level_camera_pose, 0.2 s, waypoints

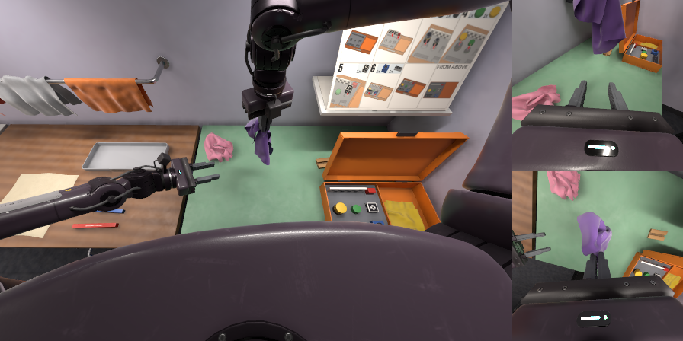R 25 369 338, -2 100 4, 92 0 39, 3. L -145 513 272, 84 38 39, 42 0 -91, 40. Base. Head -6 62. Camera 712, 0 88 47, 100 0 0
R506592334498600504592500539003 L464628318584538539542500409040 B500500500 E500500

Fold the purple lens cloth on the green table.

R506598336498600504592500539004 L467626321586525544546500411064
